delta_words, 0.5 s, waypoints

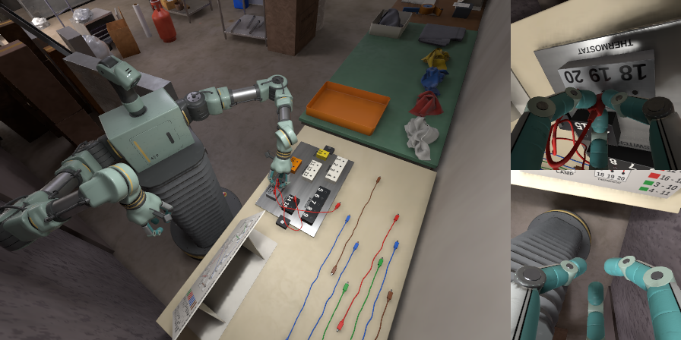R -368 647 291, 0 100 0, -82 0 -57, 23, tips 0 -20 147, 17 10 146, -17 9 146. L 15 879 558, -17 93 -34, 29 37 88, 10, tips 0 16 146, 11 -2 143, -12 -2 143. Base. Camera 947, -8 80 59, 99 10 0

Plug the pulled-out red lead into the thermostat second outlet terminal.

R right 0 open 1t500500500i500500500m500500500 L down 8 close 10t500498500i484504491m516503491 B500500500
